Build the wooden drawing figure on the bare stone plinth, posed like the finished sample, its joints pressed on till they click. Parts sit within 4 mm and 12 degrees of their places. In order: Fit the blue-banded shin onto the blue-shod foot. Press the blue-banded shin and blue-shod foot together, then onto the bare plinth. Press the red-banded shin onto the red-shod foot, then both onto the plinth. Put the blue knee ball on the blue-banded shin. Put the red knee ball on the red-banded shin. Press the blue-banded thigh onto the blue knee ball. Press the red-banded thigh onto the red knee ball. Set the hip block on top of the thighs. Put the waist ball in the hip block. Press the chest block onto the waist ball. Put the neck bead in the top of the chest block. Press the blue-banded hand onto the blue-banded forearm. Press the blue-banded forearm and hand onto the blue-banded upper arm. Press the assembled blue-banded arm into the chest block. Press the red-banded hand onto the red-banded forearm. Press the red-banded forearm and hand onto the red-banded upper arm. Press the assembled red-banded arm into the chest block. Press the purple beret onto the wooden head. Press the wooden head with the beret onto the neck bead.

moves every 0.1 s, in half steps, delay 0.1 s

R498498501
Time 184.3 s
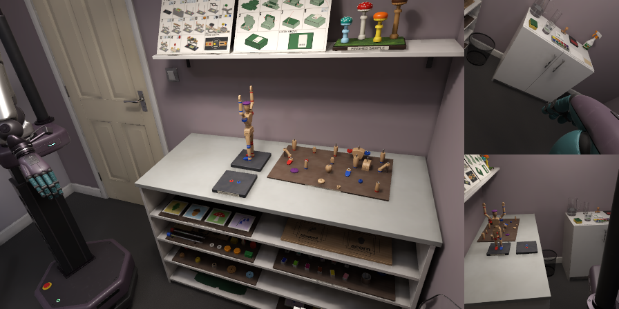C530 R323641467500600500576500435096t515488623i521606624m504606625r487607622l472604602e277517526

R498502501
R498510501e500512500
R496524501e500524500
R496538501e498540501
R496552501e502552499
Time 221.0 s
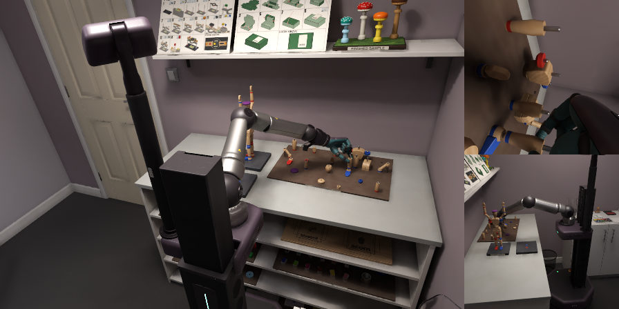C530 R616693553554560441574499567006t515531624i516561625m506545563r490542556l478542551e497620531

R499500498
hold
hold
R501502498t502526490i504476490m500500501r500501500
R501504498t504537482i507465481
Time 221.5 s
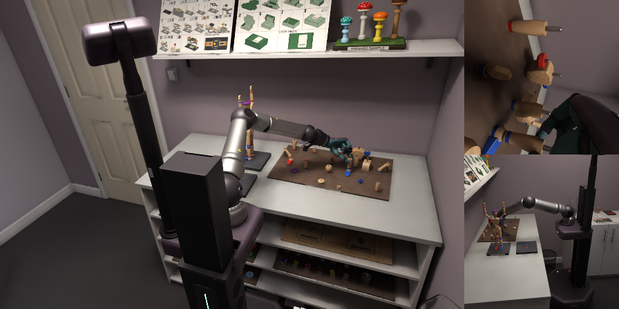C530 R616693553554560441574499567005t515532623i520561625m506545563r490543556l478542551e497621531

R499506498t505537481i506464480
R499508498t507536482i502463479m500500499
R499510498t510536482
R499514498i507463479
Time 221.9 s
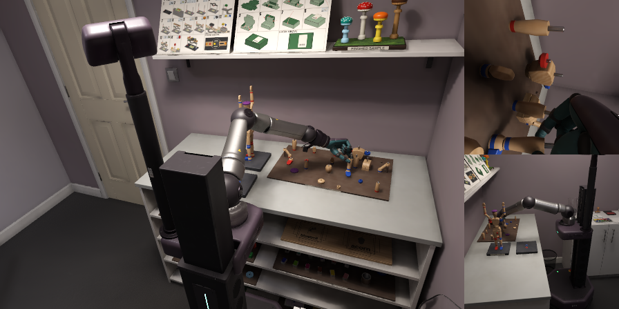C530 R616694553554560441574499567004t511534623i516561625m506545563r490543556l478542551e497621531

R499520496
R499524496
R499524496t514536482
R498526494
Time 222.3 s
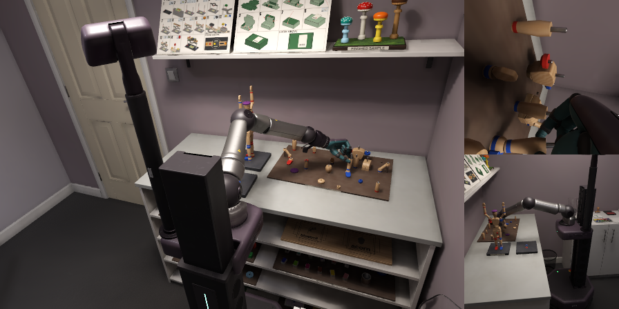C530 R616695553554560441574499567003t508534622i516561625m506545563r490543556l478542551e496623532

hold
Rt512535483
hold
hold
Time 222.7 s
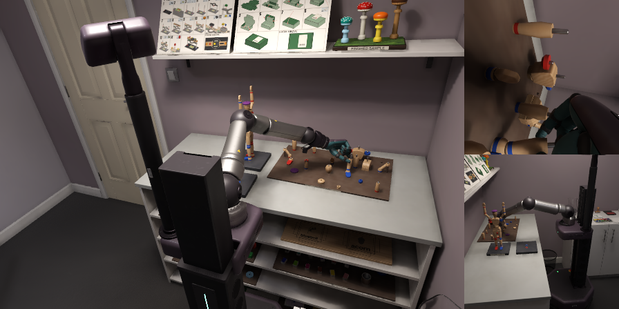C530 R616696554554560441574499567002t504535622i516561625m506545563r490543556l478542551e496624532

hold
hold
R500510492
R500500494
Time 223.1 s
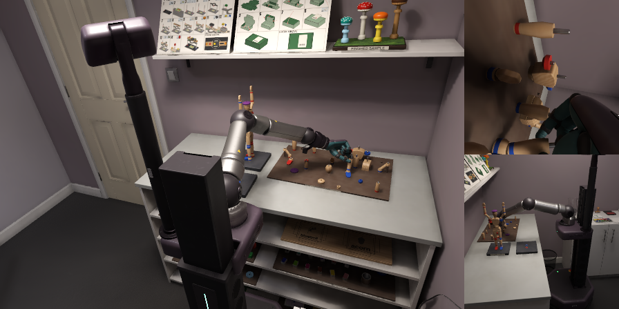C530 R616696554554560441574498567002t503535621i516561625m506545563r490543556l478542551e496624532

R502494493
R502488493
hold
R501490496
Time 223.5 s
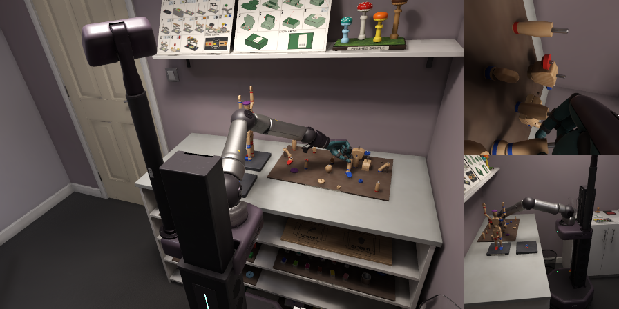C530 R616695553554560441574499567003t505535622i516560625m506545563r490543556l478542551e497622532

hold
hold
hold
hold
R499496498
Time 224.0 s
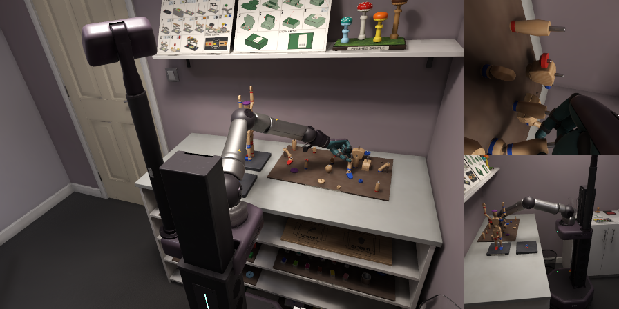C530 R616695553553560441574499567003t505535622i516560625m506545563r490543556l478542551e497621531

Rt511527489i505472487
R499496498t503510498i501490497
Rt500499500i500501500
Rt500497500i500503500
Rt501496500i500505500
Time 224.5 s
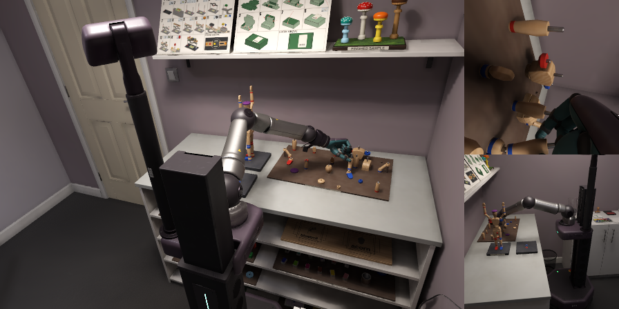C530 R616694553554560441574499567006t504532622i516563625m506545563r490543556l478542551e497621531

Rt506492501i500508500m500499505r500498503l500500503
Rt509493502m500499506r500497504l500499503
Ri499503500m500500507r500498506l501498506
Rt505499501m500500506l500499503
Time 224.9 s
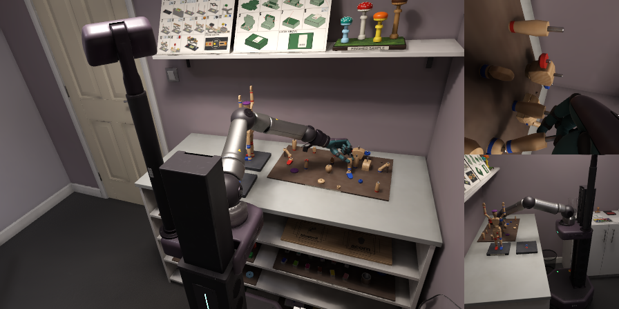C530 R616694553554560441574499567017t511525624i516570625m506544568r490541559l478541554e497621531

Rm500500505l500500503
Rt502500500m500500502r500500502l500500502
Rm500500502r500500502
Rt501500500r500500502
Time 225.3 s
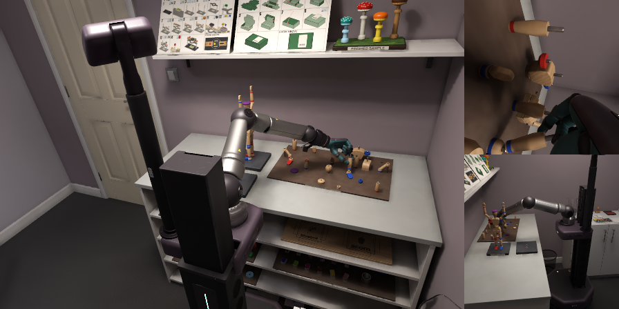C530 R616694553554560441574499567017t514524624i515570625m506544573r490540564l478540558e497621531

Rr500500502l501500501
hold
R499498498
R499488498l500499501
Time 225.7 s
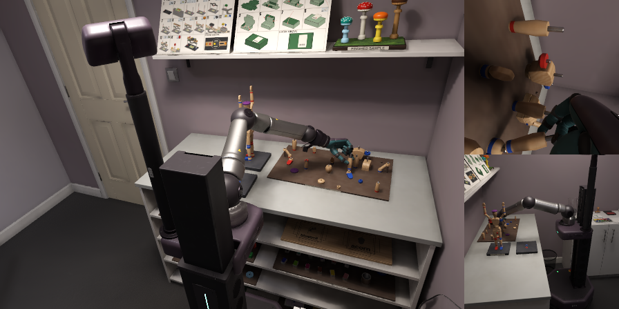C530 R616694553554560441574499567017t515524624i515570625m506543574r490540566l479540559e497621531

R499476498t500503500i500497500
R499472498t500504500i500496500
R499474498499500502500t500504500i500496500
R499482498t500504500i500495500
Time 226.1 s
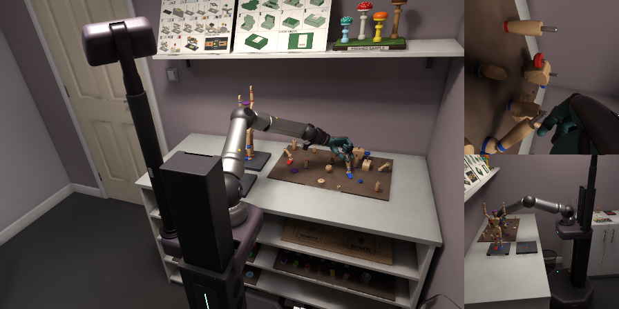C530 R616691553553560441574500567012t515528624i515567625m506543574r490540566l478539560e496619531

Rt500504500i500495500
R499498498500500500500i500495500
R499506498t500503500i500495500
R499512498t500503500i501495500
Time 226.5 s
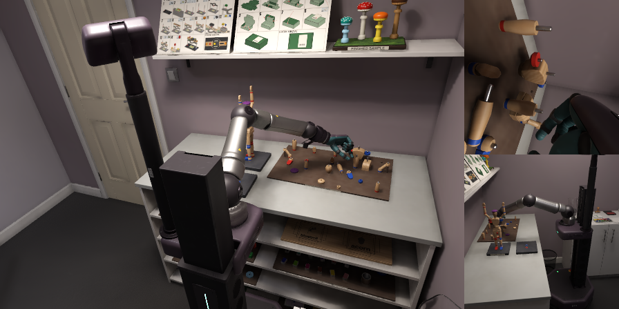C530 R616690553553560441574500567005t515532624i515561626m506544574r490540566l478539560e497618530

R497518497t500504500i501495500
R497522497t500504500i501495500
R497522497t500504500i500495500
R499520496t500504500i500495500
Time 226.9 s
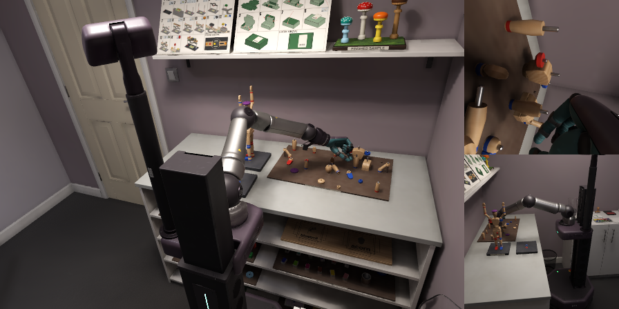C530 R616693553553560441574500567000t515537624i516554626m506544574r490540566l478539560e497620531

R499516496t500504500
Rt500504500
Rt500504500
Rt500503499i501495498
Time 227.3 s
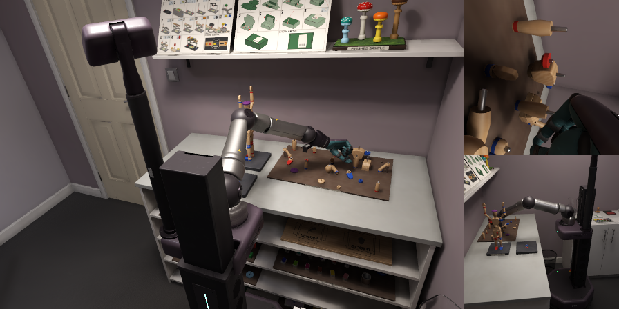C530 R616695553553560441574500567000t515540625i517551626m506544574r490540566l478539560e496621532

R501500498t501509497i502489496m500500498r500500498l501501498
Rt500504498i501494498m500500497r500500497
Rm500500497r500500497l501500497
Rm500500497r500500497l500500498
R499498498m500500497l500500498
R500496500t500504499
Rt500502499i500498499m500500499
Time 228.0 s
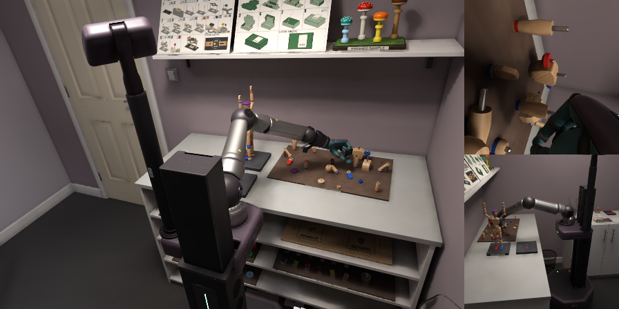C530 R616695553553560441574500567000t515540624i517551625m506544569r490540562l479540556e497622532

Rt500499500i500502500m500500503r500500502l500500502
R502496499t500492500i499511500m500500505l501499503
Rt500491500i499511500m500500505r500500502
Rt500493500r500500502l500500502
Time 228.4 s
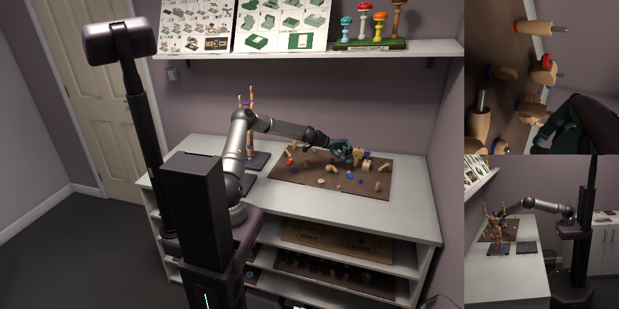C530 R616695553553560441574500567002t515534624i516559625m506544573r490540564l479539558e497621531

Ri499504500r500500502
Rr500500502
hold
R494492502
R490486507502504501500
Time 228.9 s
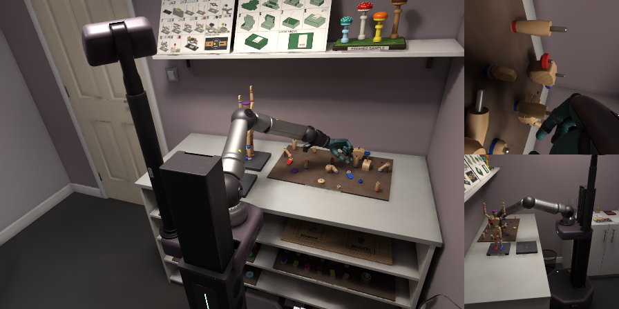C530 R616695553553560441574500567007t515531624i515562625m506544574r490540566l478539559e497621531

R481484514502514501500
R471486523506524505500
R464498527507536504500
R457508531510542505500t500496500i500505500
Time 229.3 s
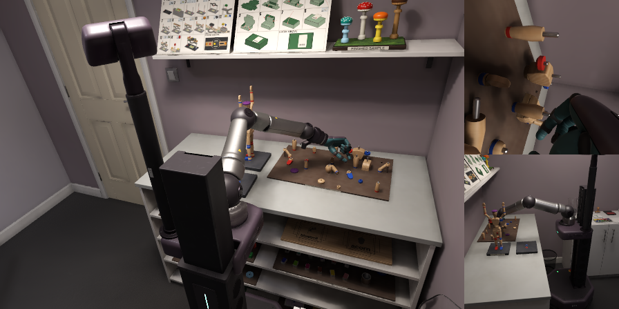C530 R612693556546563437580500559007t515531624i515562625m506544574r490540566l478539559e497621531

R455518530510548505500t500494500i500507500
R455522530510550505500
R458526529507550504500
R462528526507548502500
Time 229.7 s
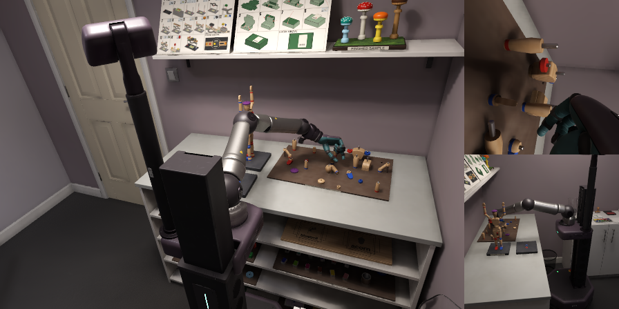C530 R605696560528567431593500537016t515525624i515569625m506544574r490540566l478539559e500628532

R470528519507540502500
R479528513505530503500
R488520503
R494514500
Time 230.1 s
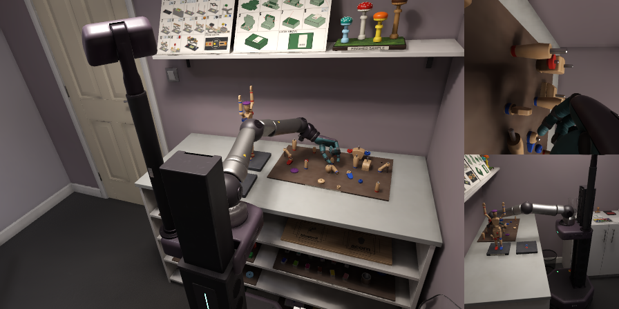C530 R601700563515569429598500520016t515525624i515569625m506544574r490540566l478539559e506636532

hold
hold
hold
hold
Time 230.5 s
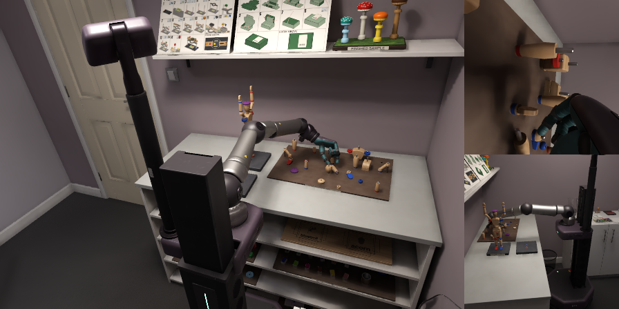C530 R600701563513569429598500519016t515525624i515569625m506544574r490540566l478539559e506637532

R499512498
R500526500502498499500
R500536500
R499536498502498499500
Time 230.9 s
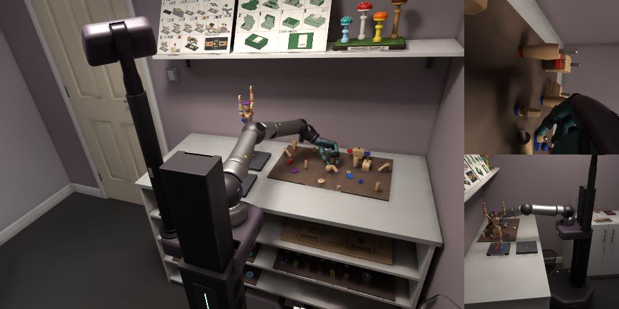C530 R600705563514569429598500520016t515526624i515569625m506544574r490540566l478539559e506639533

R499526496502498499500
hold
hold
hold
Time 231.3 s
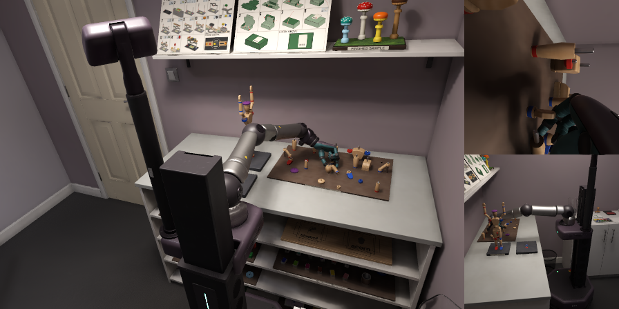C530 R600708563515570430598500520016t515525624i515569625m506544574r490540566l478539559e506640533

hold
Rt500502500i499499500
Rt500505500i499496500
Ri500496500
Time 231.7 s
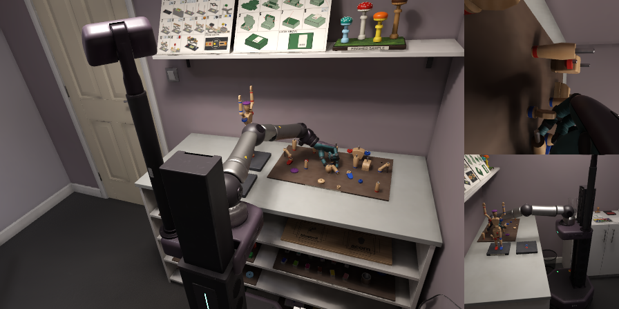C530 R600708563515570430598500520012t515528624i515567625m506544574r490540566l478539559e506640533

Rt500504500i500496500
Rt500503500i500496500
Rt500503500i500496500
Rt500503500i501495500
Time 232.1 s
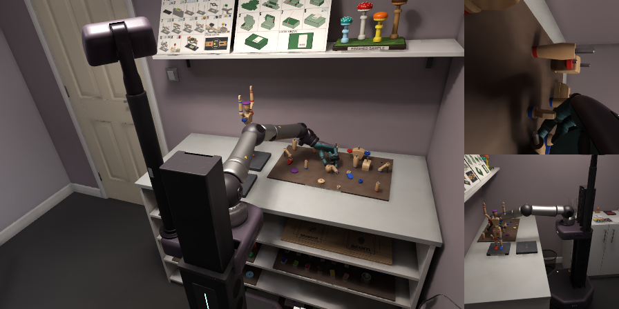C530 R600708563515570430598500520008t515531624i515564626m506544574r490540566l478539559e506640533

Rt500502499i501496499
Rt501509497i502490497m500500498r500501498l501500498
Rt501515495i502485494m500500497r500500497
Rt501516495i502485495m500500497r500500497l501500497
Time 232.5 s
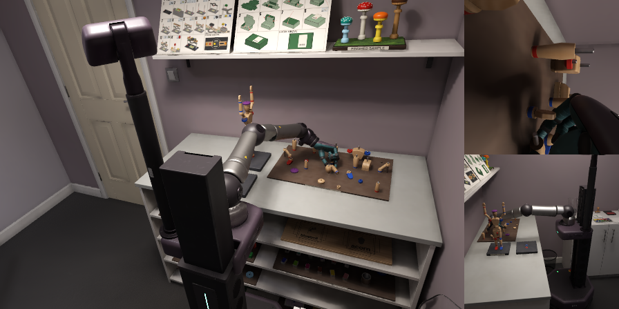C530 R600708563515570430598500520006t515532624i516561625m507544572r490540564l479539558e506640533

Rt501517495i502485495m500500497r500500497
Rm500500497r500500497l501500498
Rt502516495m500500497r500500497l500500498
Rm500500497r500500497l500500498
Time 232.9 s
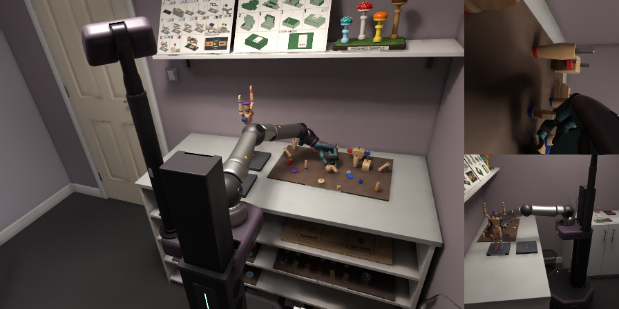C530 R600708563515570430598500520005t515532624i515562625m507544568r490540560l479539555e506640533

hold
Rm500500497r500501497l500501498
hold
R499490498m500500497l500501498
R499480498
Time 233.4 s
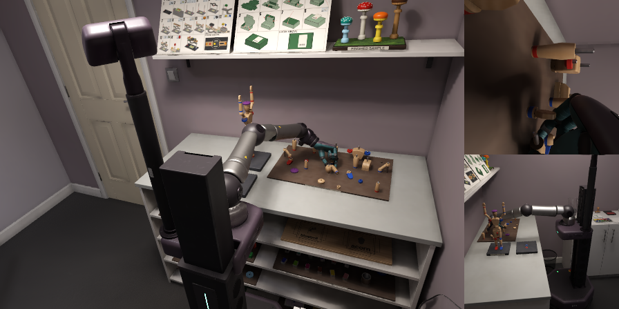C530 R600708563515570430598500520005t516532624i515562625m507544565r490541558l479540553e506640533

R506464498506498500500m500501498r499501499l500501499
R512452499513498502500
R521442494524498505500
R529438492536496508500r500502499
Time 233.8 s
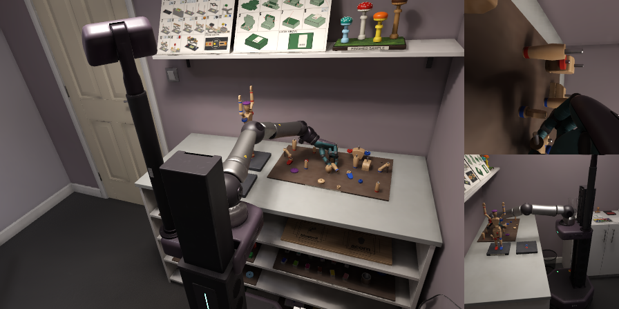C530 R601703564515572432598500521006t516532624i515562625m507545563r490542557l478541551e506634532

R533442484545496510500
R532446482549494511500
R531452476551496510500
R528456473551496512500
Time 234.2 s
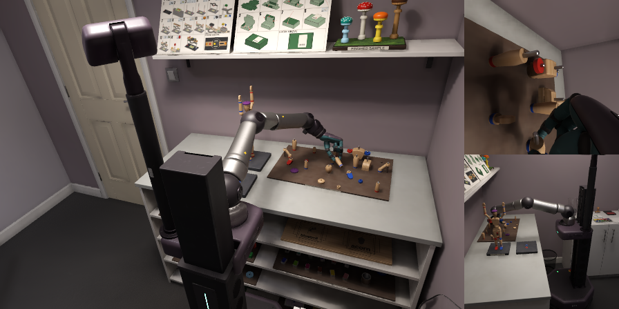C530 R606694562511587453597500523006t516532624i515562625m507545563r490543556l478541551e507619527

R526460469551496512500
R524464468551496512500
R521466467551496512500
R521470465551496512500
